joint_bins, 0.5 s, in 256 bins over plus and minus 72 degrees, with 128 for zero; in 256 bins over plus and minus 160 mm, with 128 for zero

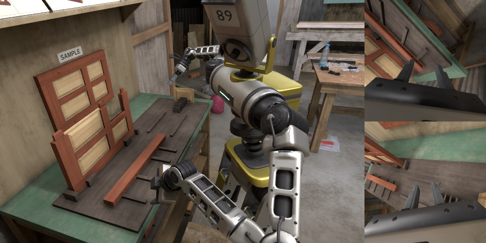R joints 86 137 -96 89 -45 62 -50, 163 -641 1038, 68 12 -73, -11 -96 -26, 30. L joints 37 49 -58 128 -132 61 -120, 393 77 942, 38 -51 -77, 24 86 -45, 54. Torso joints 468. Base. Camera 423 644 1548, -21 -83 -51, -96 27 -5

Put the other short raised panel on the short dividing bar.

121 129 112 113 115 100 140 69 128 128 128 128 128 128 128 126 128 128 128 128
